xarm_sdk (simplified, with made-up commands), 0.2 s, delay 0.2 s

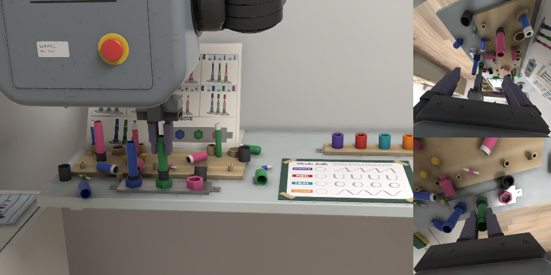R 363 -2 103, 0 0 -100, -4 -100 0, 22. L 456 214 198, -27 -55 -79, 90 -43 0, 94. Base. Camera -1018 -364 621, 93 17 -33, 17 -98 -4
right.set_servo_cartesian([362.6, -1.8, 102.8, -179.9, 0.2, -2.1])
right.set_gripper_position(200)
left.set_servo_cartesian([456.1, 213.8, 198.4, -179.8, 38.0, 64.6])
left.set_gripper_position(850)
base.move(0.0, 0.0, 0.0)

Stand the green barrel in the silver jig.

right.set_servo_cartesian([362.4, -1.7, 98.2, -180.0, 0.2, -2.1])
right.set_gripper_position(138)
base.move(-0.1, -0.2, 0.0)
